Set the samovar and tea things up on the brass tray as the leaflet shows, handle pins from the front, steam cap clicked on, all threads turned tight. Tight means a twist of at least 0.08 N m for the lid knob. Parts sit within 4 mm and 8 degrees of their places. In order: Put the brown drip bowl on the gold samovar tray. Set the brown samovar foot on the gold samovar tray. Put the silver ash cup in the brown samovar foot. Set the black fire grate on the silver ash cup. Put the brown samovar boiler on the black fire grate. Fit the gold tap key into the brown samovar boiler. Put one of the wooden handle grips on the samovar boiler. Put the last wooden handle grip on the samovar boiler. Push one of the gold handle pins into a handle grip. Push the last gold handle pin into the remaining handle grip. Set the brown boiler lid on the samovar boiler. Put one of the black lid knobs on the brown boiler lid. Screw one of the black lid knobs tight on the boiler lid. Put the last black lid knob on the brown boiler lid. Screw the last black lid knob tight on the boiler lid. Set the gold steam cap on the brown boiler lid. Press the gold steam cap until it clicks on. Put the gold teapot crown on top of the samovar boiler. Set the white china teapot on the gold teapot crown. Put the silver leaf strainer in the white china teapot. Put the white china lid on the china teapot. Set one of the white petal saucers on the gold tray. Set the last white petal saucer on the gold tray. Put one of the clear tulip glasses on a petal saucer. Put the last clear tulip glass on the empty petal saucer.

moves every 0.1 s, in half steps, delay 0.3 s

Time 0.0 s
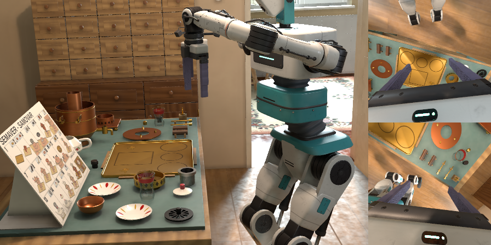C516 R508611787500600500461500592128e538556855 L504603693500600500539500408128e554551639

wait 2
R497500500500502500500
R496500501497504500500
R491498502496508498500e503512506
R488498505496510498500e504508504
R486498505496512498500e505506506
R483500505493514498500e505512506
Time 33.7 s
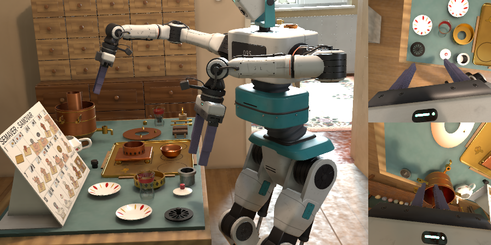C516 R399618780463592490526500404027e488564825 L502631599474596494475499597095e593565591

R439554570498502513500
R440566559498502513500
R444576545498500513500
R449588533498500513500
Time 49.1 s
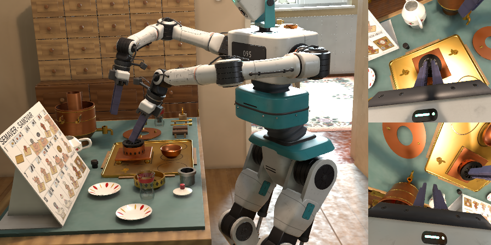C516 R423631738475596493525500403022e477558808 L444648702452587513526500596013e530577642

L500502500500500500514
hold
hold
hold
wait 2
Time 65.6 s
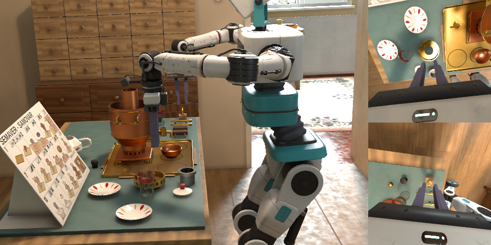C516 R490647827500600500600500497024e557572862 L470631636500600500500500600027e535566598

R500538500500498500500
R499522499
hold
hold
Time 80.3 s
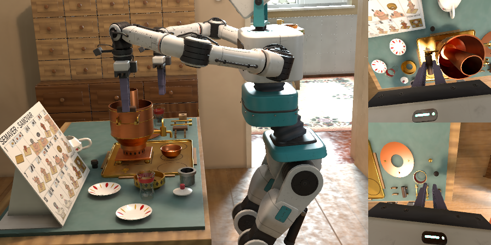C516 R469631816499600500517500599019e534565854 L444612675500600500501500600021e504558632

L500534500
L500522500
L500510500
hold
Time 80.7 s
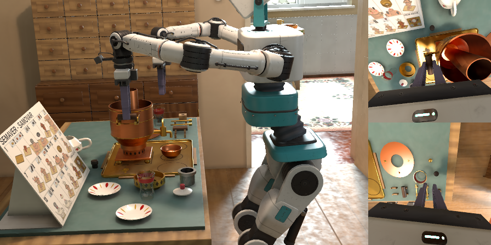C516 R469631816499600500517500599019e534565854 L444620675500600500502500600021e504561631

hold
L500502500500500500510
L500502500500500500505
hold
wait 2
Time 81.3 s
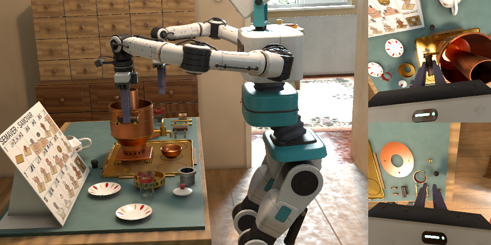C516 R469631816499600500517500599019e534565854 L444622675500600500502500600021e504562631

hold
R506506486500498500513 L500488500e501488501
R519520461500494500500 L500468500e503476506
R532534439500492500500 L500452500
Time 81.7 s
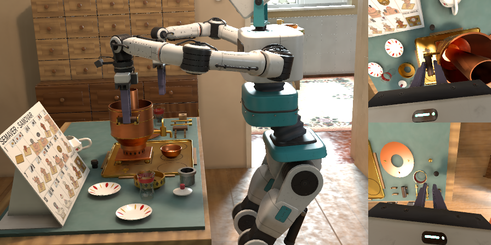C516 R469631816499600500517500599019e534565854 L444622675500600500502500600026e504562631

R539542427500492500500 L500448500
R542546424500492500500 L504458480
R542548424500490500500 L512474444
R541550423499490499500e469504480 L516494413
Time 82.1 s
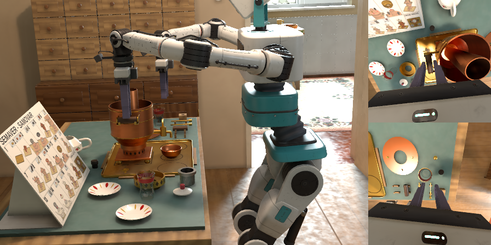C516 R472635808499600500513500599032e533566853 L444616675500600500502500600026e504559632

R540552421499490499500 L521510401
R532550428499490499500 L523520399
R526544442499492499500 L523524399e546514440
R516530461 L519522408
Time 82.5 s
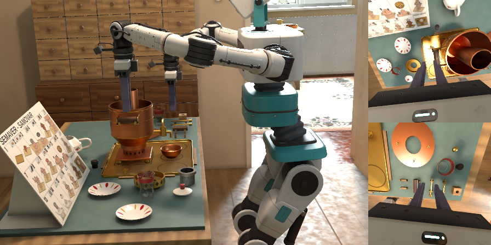C516 R482646792500600500506500600032e528567850 L446610665500600500502500600026e508557625

R508512482 L516518422499498499500
L509512447
L503506476
L500500494500500500500
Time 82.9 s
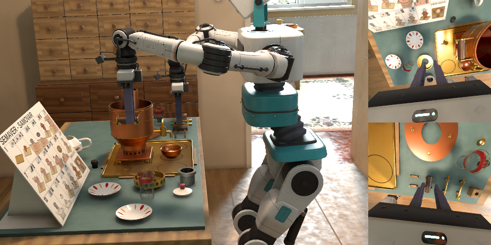C516 R487655779500600500501500600032e520570844 L451615643500600500502500600026e518561612

hold
hold
R500516500
R500532500
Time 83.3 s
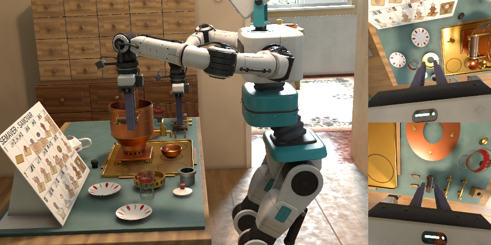C516 R488655779500600500501500600032e520570844 L452616636500600500502500600026e521562609

R501536501
R501530501
R500518500
hold
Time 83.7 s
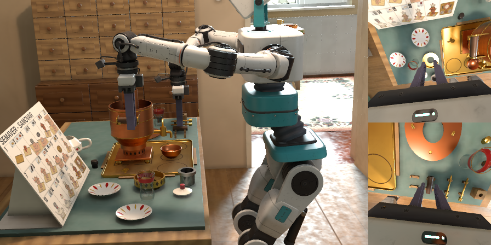C516 R488658779500600500501500600032e520571844 L452616636500600500502500600026e521562609

hold
R500500500501498501480
hold
R500500500500500500500
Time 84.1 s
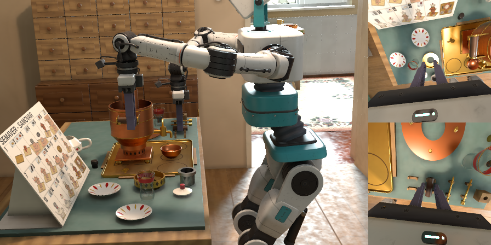C516 R488663779500600500501500600032e519573844 L452616636500600500502500600026e521562609

hold
hold
hold
hold
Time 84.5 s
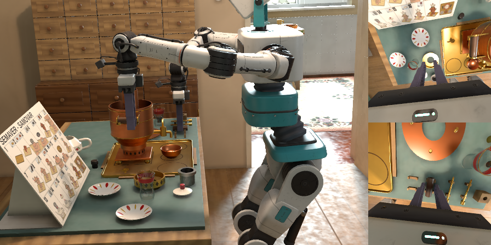C516 R488663779500600500500500600029e519573844 L452616636500600500502500600026e521562609

hold
R500484500
R496466496
R484454482
R469450466e473472473
R454438452e463468458
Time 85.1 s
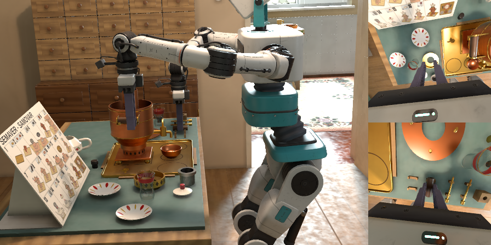C516 R488661779500600500501500600021e519573844 L452616636500600500502500600026e521562609

R446428446e460464450
R444422443
R442420442
R444422443
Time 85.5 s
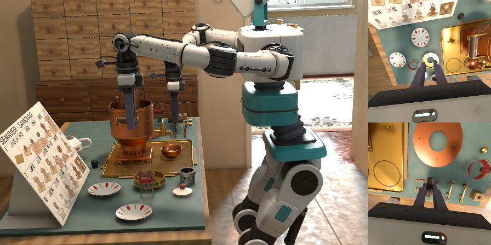C516 R481650772500600500501500600021e514567838 L452616636500600500502500600026e521562609

R444424443
R442424442
R442426439
R444432437499502501500
